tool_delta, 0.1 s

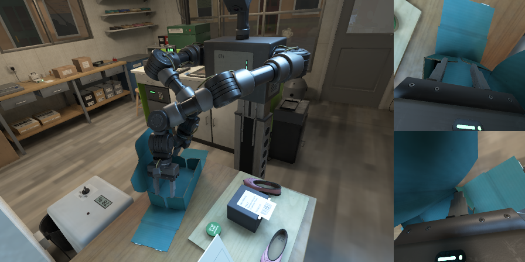R -154 590 778, -41 90 11, 59 18 79, 0. L -174 595 541, -7 97 -24, -96 0 29, 54. Base. Camera 1500, -4 52 86, 100 8 0

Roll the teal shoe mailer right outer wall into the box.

R501504493499499499500 L498501508500499500502 B500500500
